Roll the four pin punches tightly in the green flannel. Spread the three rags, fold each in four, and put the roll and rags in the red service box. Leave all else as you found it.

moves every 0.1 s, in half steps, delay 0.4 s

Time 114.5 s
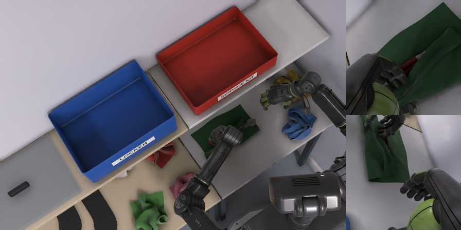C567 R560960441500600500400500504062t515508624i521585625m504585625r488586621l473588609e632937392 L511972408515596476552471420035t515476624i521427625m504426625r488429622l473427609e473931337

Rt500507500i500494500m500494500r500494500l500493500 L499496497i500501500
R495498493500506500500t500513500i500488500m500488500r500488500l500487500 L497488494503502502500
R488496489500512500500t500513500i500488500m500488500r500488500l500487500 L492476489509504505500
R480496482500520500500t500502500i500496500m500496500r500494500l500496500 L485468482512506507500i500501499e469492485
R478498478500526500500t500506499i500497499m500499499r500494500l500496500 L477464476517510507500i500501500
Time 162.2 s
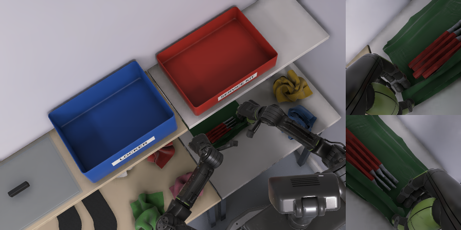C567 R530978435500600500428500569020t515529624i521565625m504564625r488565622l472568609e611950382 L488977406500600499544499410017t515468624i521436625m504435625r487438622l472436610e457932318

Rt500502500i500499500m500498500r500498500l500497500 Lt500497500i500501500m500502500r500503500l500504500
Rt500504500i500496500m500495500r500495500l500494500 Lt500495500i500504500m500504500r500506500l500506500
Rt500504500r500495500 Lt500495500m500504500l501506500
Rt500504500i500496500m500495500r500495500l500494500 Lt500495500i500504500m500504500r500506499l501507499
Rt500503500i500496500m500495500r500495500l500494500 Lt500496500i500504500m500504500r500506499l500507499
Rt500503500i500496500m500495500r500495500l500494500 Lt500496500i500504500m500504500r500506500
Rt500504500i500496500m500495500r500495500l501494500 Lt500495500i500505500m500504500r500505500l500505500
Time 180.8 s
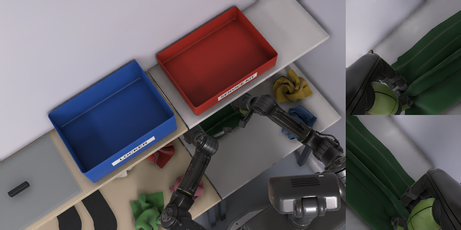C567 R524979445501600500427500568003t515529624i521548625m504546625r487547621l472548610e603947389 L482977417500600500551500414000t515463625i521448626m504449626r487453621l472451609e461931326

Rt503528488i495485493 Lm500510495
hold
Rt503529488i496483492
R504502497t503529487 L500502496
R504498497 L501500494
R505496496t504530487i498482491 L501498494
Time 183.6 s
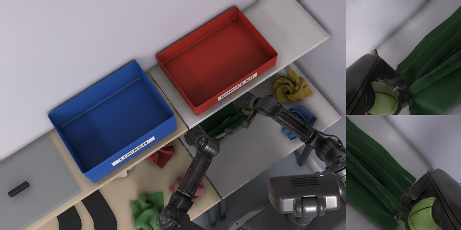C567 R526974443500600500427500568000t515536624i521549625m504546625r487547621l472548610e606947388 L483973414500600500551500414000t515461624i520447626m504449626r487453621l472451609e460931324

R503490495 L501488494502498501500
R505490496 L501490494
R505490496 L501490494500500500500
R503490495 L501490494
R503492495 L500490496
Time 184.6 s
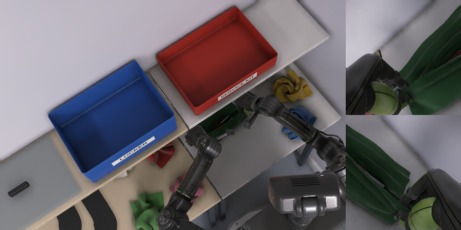C567 R528970441500600500427500568000t515536624i521549625m504546625r487547621l472548610e607947389 L484969412500600500552500414000t515461624i520447626m504449626r487453621l472451609e459931324

hold
hold
R500496500
R501496503 L497496498
R501494503 L497494498
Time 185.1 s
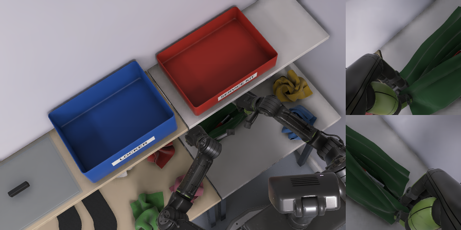C567 R528970441500600500427500568000t515536624i521549625m504546625r487547621l472548610e607947389 L484969412500600500552500414000t515461624i520447626m504449626r487453621l472451609e459931324

R502492505 L494494499
R501492507 L494494499
R502492505 L494494499
R503492506 L492494498
R504492509 L492494498
R504492509 L492494498
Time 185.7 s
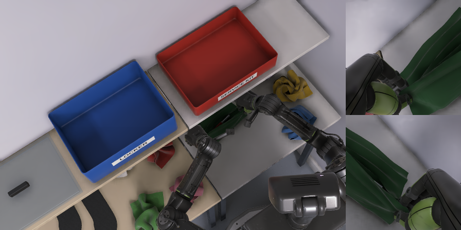C567 R528969442500600500427500568000t515536624i521549625m504546625r487547621l472548610e607947390 L484968412500600500552500414000t515461624i520447626m504449626r487453621l472451609e459930324

R504492509501500498500 L492494498
R505492507 L490494497
R505494507
hold
hold
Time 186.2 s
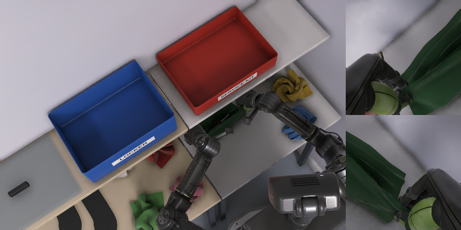C567 R527968444500600500427500568000t515536624i521549625m504546625r487547621l472548610e606946391 L483967413500600501551500414000t515461624i521447627m504449626r487453621l472451609e459930324

Li498523490
hold
hold
hold
hold
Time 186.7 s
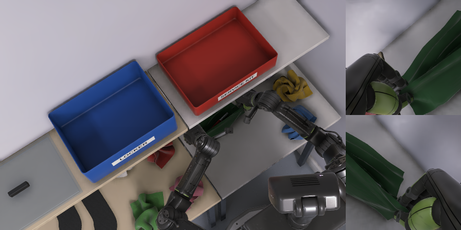C567 R527967445500600500427500568000t515536624i521549625m504546625r487547621l472548610e605945392 L483967413500600501551500414000t517460624i521446627m504450625r487453621l472451609e458930324

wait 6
R503498504 L495500497
R500502504 L495502497
R498504508500498500500 L494506499
R497506510 L496508500500498500500
R495506509500498500500 L497508501500496500500
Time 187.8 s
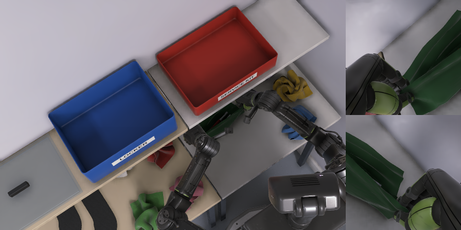C567 R527967445500600500427500568000t515536624i521549625m504546625r487547621l472548610e605945392 L483967413500600500551500414000t519460624i523446627m504452625r487453621l472451609e458930324

R495508509 L497510501
R495508509503498499500 L498510499499496502500
R496510507503496499500 L498510499
R496510507500496500500 L498510499498498499500
R494510506 L498512499498498499500
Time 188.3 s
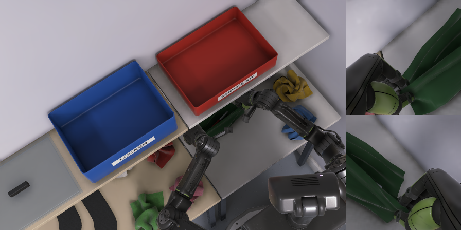C567 R526969446500600499426501567000t515536624i521549625m504546625r487547621l472548610e604945392 L482969414500600500553500415000t519460624i523446627m504452625r487453621l472451609e459930324

R494508506500498500500 L497512501500496500500
R494508506 L498510499
R494510506502498501500 L498510499500496500500
R495510504 L500512500
R495512504500498500500 L500512500500498500500
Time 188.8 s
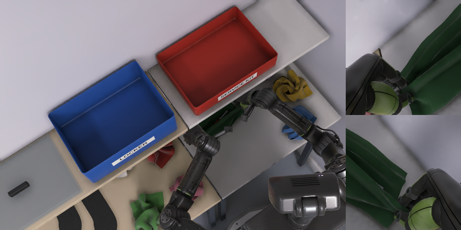C567 R524972449500600500424500565000t515536624i521549625m504546625r487547621l472548610e603945393 L482972415500600500555500416000t519460624i523446627m504451625r487453621l472451609e461931325

R495510504500496500500 L500510500500498500500
R497508505 L500508500500498500500
R498506503 L498504499500498500500
L499502497
hold
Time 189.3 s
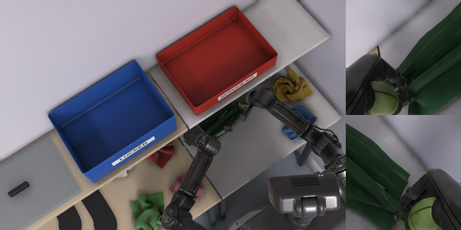C567 R523975450500600500423500564000t515536624i521549625m504546625r487547621l472548610e601945393 L482975415500600500557500418000t519460624i523446627m504451625r487453621l472451609e462932325

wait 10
L498498499t500473487i496520492m501505497r500498501l500499500
L497498501t498488494i498507496m500495499r500490501l499493501
L496498503t497508499i498490500m500487500r500483501l499482501
L496498503t496517500i497484500m500483501r500481501l500480500
L496498503t496520501i498481499m500483500r501489499l501486499
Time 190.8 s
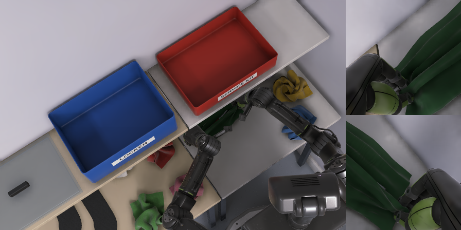C567 R522977451500600500422500563000t515536624i521549625m504546625r487547621l472548610e601944394 L482976416500600500558500419000t519460624i523446627m504451625r487453621l472451609e463933326

L498498503t498514501i499490498m500488500r500491499l501493499
L498498503t499505500i499497499m500495500r500495499l501496499
L498496503t500500501
L498496503t500499500i500501500
L498498503i500501500l500499500
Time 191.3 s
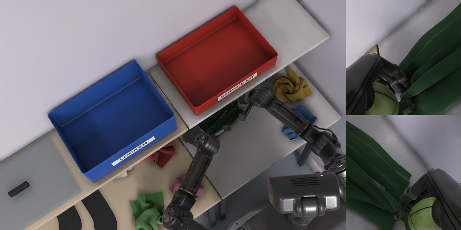C567 R522977451500600500422500563000t515536624i521549625m504546625r487547621l472548610e601944394 L481977417500600500558500419025t516473624i522432627m504435625r487434622l472432610e463932326

L498500503
L497502505
hold
L498500499
hold
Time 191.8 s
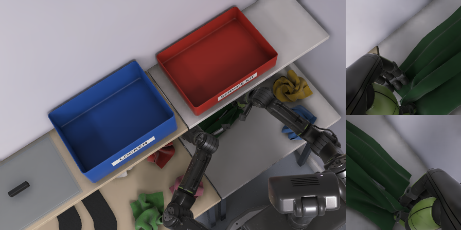C567 R522977451500600500422500563000t515536624i521549625m504546625r487547621l472548610e601944394 L480977418500600500558500419033t515477624i521429625m504430625r487429621l473428609e463932327

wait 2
Rt504526488i498484492m501494496r500502501l500502500 L499496497
R500496500t502513495i499498499m500505499r499510501l498509501 L501492498
R500494500t501495499i500514500m499517500r500516501l499520501 L500486500
R498494499t500487501i500520501m499521500r500517500l500521500 L500480500
R499494497t500483502i500520500m500518500r501511499 L496482503
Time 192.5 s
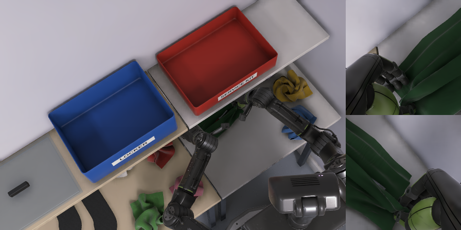C567 R522977451500600500422500563000t515536624i521549625m504547625r487547621l472548610e601944393 L479977419500600500558500419033t515477624i521430625m504430625r487429621l472427609e463932327

R499494497t500488501i500512499m500510500r500510499 L495484504
R498490499t500496500i500504499r500506500l501503499 L494484506502502501500
R496486503 L493484508
R494484503 L494486506500502500500
R493484505 L495486504
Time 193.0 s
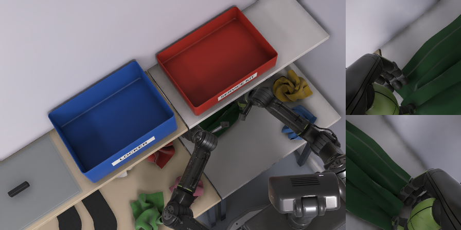C567 R522976451500600500422500563029t515525624i521569626m504568625r487565621l472571610e600944394 L479974420500600500558500419033t515477624i521430625m504430625r487429621l472427609e463931328

R490480506 L494486506500502500500
R488478509 L493486508
R483476514 L492486509500504500500
R480474516 L491488509
R481476514 L493490505
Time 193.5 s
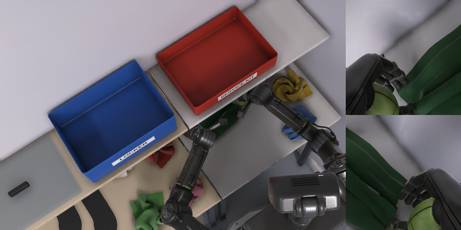C567 R520974453500600500422500563033t515523624i521571625m504571625r487570622l473573609e599943395 L477971422500600500557500418033t515477624i521430625m504430625r487429621l472427609e462929329

R485484510 L496492503500502500500
R493492505 L497494501
hold
hold
hold
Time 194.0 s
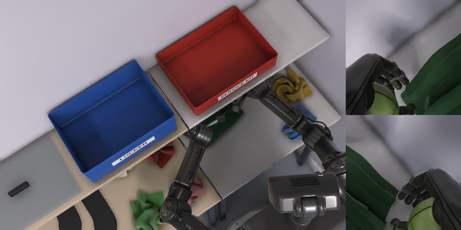C567 R516968457500600500422500563033t515523624i521571625m504571625r487571622l473573609e593939399 L475968424500600500555500417033t515477624i521430625m504430625r487429621l472427609e462927331

R497500498500498500500t500503500r500498500l500497500 L498500499t500497500i500502500m500501500r500503500l500502500
R491502500t501513497i500495499m500497499 L497504498t501487497i500507498m500503499
R487506502500498500500t500504500i500499500m500499500l500498500 L494506499502502501500t500495499i500503499m500501499
R486510504500496500500t501513497i500493499m500496499 L491508500502504501500t501486496i500508498m500504499
R486510504502496501500t500498501i500501501m500500501 L491510500t500501501i500499501m500500501
R487510502502496501500t501509497i500495499m500497499 L494512499501502498500t501492498i500503500m500502500
R490512501t499492502i500502501m500500501 L494512499t499510503i500495502m500499501
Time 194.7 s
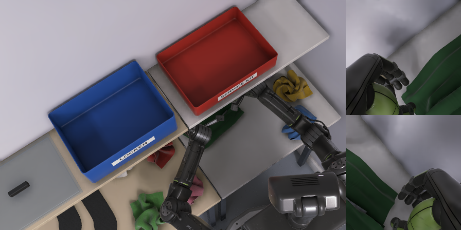C567 R514968458500600500422500562029t515526624i521570625m504570625r487569622l472571609e592938400 L475968425500600500555500416027t515473624i521432625m504431625r487431621l472429609e462927331

R490512501 L494512499500502500500
R490512501500498500500 L496510500t499509502
R490512501t500496501 L496510500i500499500
R493516501500498500500 L497512498
R496516500 L498512499
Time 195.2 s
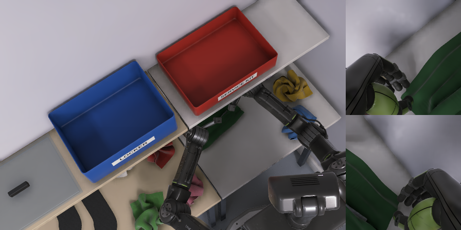C567 R510971459500600500420500560017t516535622i521566624m504567624r487569622l472570609e589938400 L473971425500600501553500415015t516465622i521436624m504433625r487432621l472429609e461928330

R497512498 L498508499
R498510499 L499506497
hold
hold
hold
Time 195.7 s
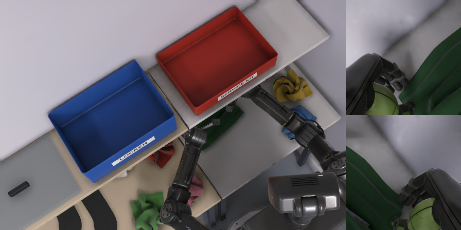C567 R508976460500600500419500559027t515526624i521568625m504568625r487569622l472570609e586938400 L471975426500600500552500415027t515474624i521432626m504432625r487432621l472429609e462928330

R499498497 L501498498
R499502497 L501500498
R501504498 L501504498
R502504497 L501504498
R501502498 L501502498
R501502498 L499504497
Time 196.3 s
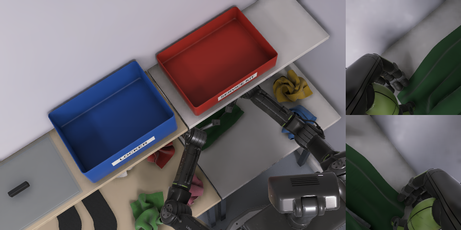C567 R507978460500600500419500559027t515526624i521568625m504568625r487569622l472570609e586938400 L471976425500600500552500415027t515474624i521432626m504432625r487432621l472429609e462929329

R501502498
hold
hold
R501504498t500505500i500495500m500495500r500495500l500495500 Lt500495500i500505500m500505500r500504500l500505500
L502504497
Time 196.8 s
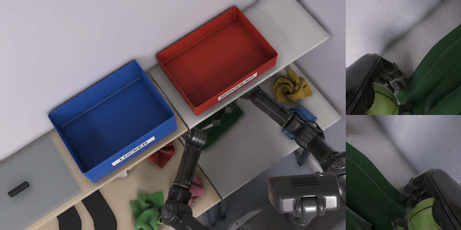C567 R508979460500600500419500559027t515526624i521568625m504568625r487569622l472570609e586938400 L471977426500600501552501415027t515474624i521433625m504432625r487432621l472429609e462929329

R502504497t500506500i500494500m500495500r500495500l500495500 Li500505500m500505500r500505500l500505500
Rt500505500i500494500m500495500r500495500l500495500 Lt500496500i500505500m500505500r500505500l500505500
Rt500505500i500494500m500495500r500495500l500495500 L500506496i500505500m500505500l500505500
Rt500505500i500494500m500495500r500495500l500495500 Lt500496500i500505500m500505500r500505500l500505500
Rt500505500i500494500m500495500r500495500l500495500 Lt500496500i500505500m500505500r500505500l500505500
Rt500505500i500494500m500495500r500495500l500495500 Lt500496500i500505500m500505500r500505500l500505500
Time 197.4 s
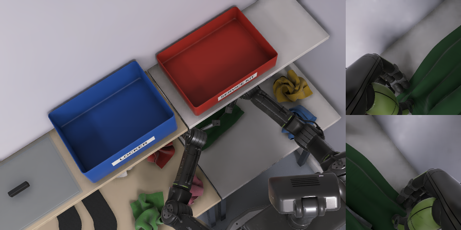C567 R507979460500600500419500559018t515530625i521563626m504563625r487564622l472566609e586938400 L471977426500600501552501415018t515470624i521437625m504437625r487436621l472434609e462929330

R503506499t500505500i500494500m500495500r500494500l500495500 Lt500496500i500505500m500505500r500505500l500505500
Rt500505500i500493499m500495500r500494500l500495500 L500504496t500496500i500505500m500505500r500505500l501505500
R504506497500500500500t500506500m500494500r500494500l500495500 Lt500495500i500505500m500506500r500505500l501505500
Rt500504499i500494498m500494499r500494500l501495500 Lt500495500i500505499m500506500r500505500l500505500
R504506497t501510497i499493498m500497498l501496500 L500506496t500494500i500505499r500505500l500505500
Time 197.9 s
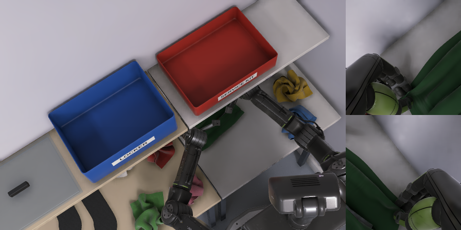C567 R507979460500600500419500559003t515537625i521554626m504555625r487556622l472558609e586938400 L471977426500600501552501414005t515465624i521445625m504444626r487443621l472442609e462929329

Rt502521492i498487495m501494496 Lt501492498m500503499
Rt503531486i497482492m501492495 L500506496t502481493i499511496m501506497
Rt504533485i497481492m501492496l500499500 Lt503471487i498517493m501510495
Lt504468485i498518492m501510494
L500504496
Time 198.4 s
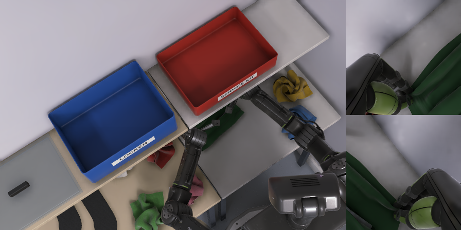C567 R507979460499600501419499558000t515537626i522551626m504551626r487547622l472551609e586938400 L471977426500600501552501414000t515462625i521449626m504450627r487451622l472449609e462929330

R502506497i496482492 L501504494
R505506496
L501504494
R505506496 L501506494
hold
R506506497 L501506494
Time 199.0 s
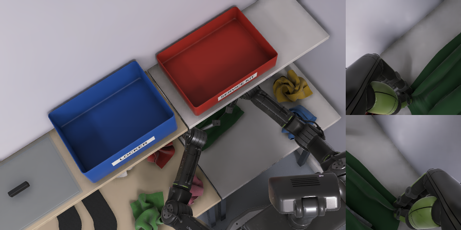C567 R508979460499600500419499559000t516539625i523551626m504549625r487547622l473549609e586938400 L471977426500600501552501414000t514461625i520449626m504450626r487453622l472451609e462929329

hold
R505506496 L501504494
R505506496 L501506494
hold
hold
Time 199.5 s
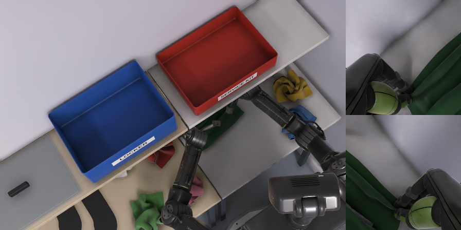C567 R508979460499600500419499559000t515539625i522551626m504549625r487547622l473549609e587938399 L471977425500600501552501414000t514461625i520449626m504450626r487453622l472451609e462929329

R504504497
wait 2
R504500497 L501502494
R504496497 L501496494
R505488496 L501490494498502499500
R505482496 L501482494
R505478496 L501478494
R506478494 L502480492
R508480493 L505482491
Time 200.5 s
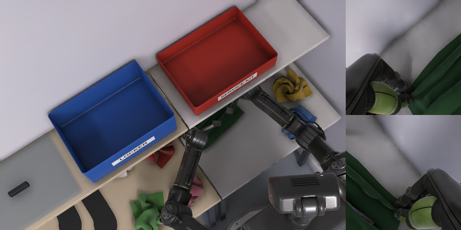C567 R508978459500600500419500559000t515539625i522551626m504549625r487547622l473549609e587939399 L472977424500600500552500414000t514461625i520449626m504450626r487453622l472451609e462930329

R508482493 L506482490
R507482492 L505482491
R508482491 L505482491
R508480491499500497500 L505482491
R507480492 L505482491
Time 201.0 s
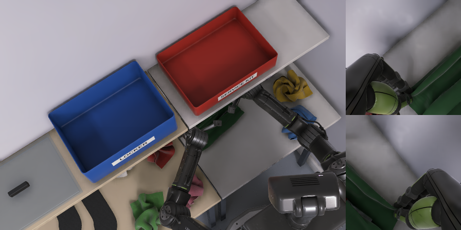C567 R510974458500600500419500559000t515539625i522551626m504549625r487547622l473549609e589939400 L473973423500600500551500414000t514461625i520449626m504450626r487453622l472451609e461929328

R507482492500500500500 L506482490
R510484490 L508482491
R511484488 L509482489
R509484489 L507484488
R505486491 L506488490
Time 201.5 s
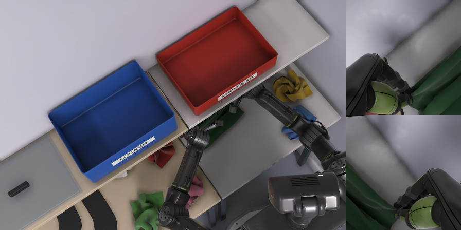C567 R511969456501600500419501559000t515539625i522551626m504549625r487547622l473549609e590939400 L474968421500600500551500414000t514461625i520449626m504450626r487453622l472451609e460928328

R504488493 L504490493
hold
hold
L499498497
hold
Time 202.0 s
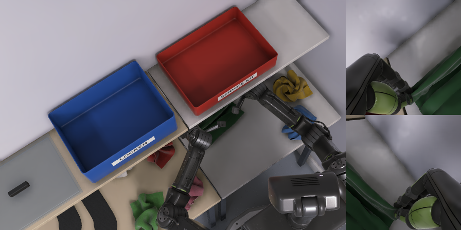C567 R513965454500600500419500559000t515539625i522551626m504549625r487547622l473549609e593939400 L476964419500600500551500414000t514461625i520449626m504450626r487453622l472451609e459928327

hold
R505496496 L503496495
R508494491 L506494490
R511492488 L510494487
R512492486 L511494485
R515496485 L513494485
R515498485 L513496485
